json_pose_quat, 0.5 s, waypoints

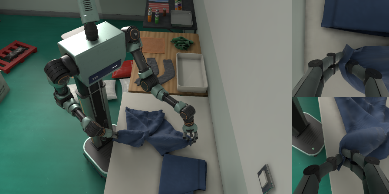R 277 -108 95, 3 51 -86, 77 53 34, 0, tips 0 -3 144, 12 10 146, -12 9 146. L 647 229 95, 33 0 -94, -71 -66 -24, 0, tips 0 12 145, 12 -1 147, -12 0 146. Base. Camera 960 -511 1336, -47 47 -74, 70 71 1
{"right": {"position": [0.277, -0.108, 0.095], "rotation": [0.099, -0.417, -0.870, -0.245], "gripper": 0.000, "thumb": [0.000, -0.003, 0.144], "index": [0.012, 0.010, 0.146], "middle": [-0.012, 0.009, 0.146]}, "left": {"position": [0.647, 0.229, 0.095], "rotation": [0.067, -0.899, 0.405, -0.152], "gripper": 0.000, "thumb": [0.000, 0.012, 0.145], "index": [0.012, -0.001, 0.147], "middle": [-0.012, 0.000, 0.146]}, "base": [0.000, 0.000, 0.000]}

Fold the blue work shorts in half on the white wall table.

{"right": {"position": [0.275, -0.109, 0.105], "rotation": [0.101, -0.416, -0.870, -0.244], "thumb": [0.000, 0.023, 0.126], "index": [0.012, -0.012, 0.135], "middle": [-0.012, -0.013, 0.135]}, "left": {"position": [0.649, 0.238, 0.105], "rotation": [0.070, -0.898, 0.406, -0.153], "thumb": [0.000, -0.017, 0.128], "index": [0.012, 0.023, 0.132], "middle": [-0.012, 0.022, 0.133]}}
